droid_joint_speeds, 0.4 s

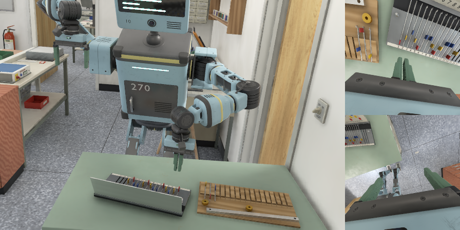R joints 19 134 33 117 137 -86 41, 364 -293 1171, 0 0 -100, 0 -100 0, 110. L joints 112 37 -99 97 -96 79 55, 521 183 843, 1 0 -100, -9 -100 0, 5. Torso joints 408. Base. Camera 1640 227 1477, -93 -7 -35, -10 99 8

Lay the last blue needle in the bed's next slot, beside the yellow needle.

[0.00, 0.00, 0.00, 0.00, 0.00, 0.00, 0.00, 0.00, -0.04, 0.65, 0.03, 0.15, -0.03, -0.03, -0.39, 0.93, 0.000, 0.000, 0.000, 0.000]
